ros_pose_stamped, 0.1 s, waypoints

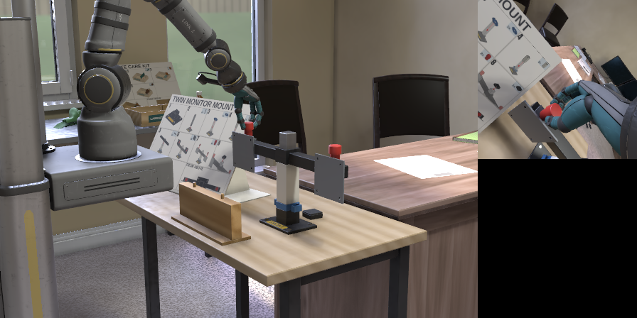R 453 13 231, 1 -1 -100, 99 15 1, 20, tips 12 23 104, 20 55 105, 6 56 105. Base. Camera -487 -1387 514, 53 82 -22, 84 -55 -2
pose: {position: {x: 0.4534, y: 0.0129, z: 0.2313}, orientation: {x: 0.654, y: 0.757, z: -0.001, w: 0.006}}
gripper: {position: 0.0200}
thumb: {thumb_x: 0.0124, thumb_y: 0.0233, thumb_z: 0.1040}
index: {index_x: 0.0198, index_y: 0.0554, index_z: 0.1050}
middle: {middle_x: 0.0056, middle_y: 0.0564, middle_z: 0.1045}
base: {forward: 0.0000, left: 0.0000, turn_left: 0.000}

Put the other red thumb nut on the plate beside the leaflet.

pose: {position: {x: 0.4530, y: 0.0125, z: 0.2315}, orientation: {x: 0.631, y: 0.776, z: -0.002, w: 0.002}}
gripper: {position: 0.0221}
thumb: {thumb_x: 0.0124, thumb_y: 0.0223, thumb_z: 0.1040}
index: {index_x: 0.0198, index_y: 0.0564, index_z: 0.1050}
middle: {middle_x: 0.0056, middle_y: 0.0574, middle_z: 0.1045}
base: {forward: -0.0003, left: 0.0005, turn_left: 0.000}
